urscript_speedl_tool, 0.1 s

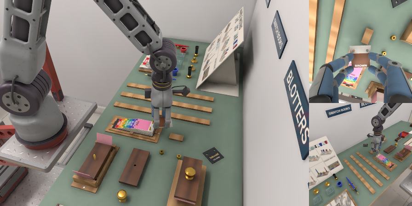R 19 565 579, -2 100 3, 9 3 -100, 34, tips 18 -23 146, 18 27 147, -18 27 146, -18 -26 147. Base. Camera 1498, 0 65 76, 100 0 0

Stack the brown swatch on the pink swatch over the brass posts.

speedl(in_tool([-0.190, -0.051, 0.027, -0.07, 0.07, 0.94]), a=5)
rq_move(215)
set_thumb([0.000, 0.000, 0.000])
set_index([0.000, 0.000, 0.000])
set_middle([0.000, 0.000, 0.000])
set_ring([0.000, 0.000, 0.000])
set_base([0.000, 0.000, 0.00])
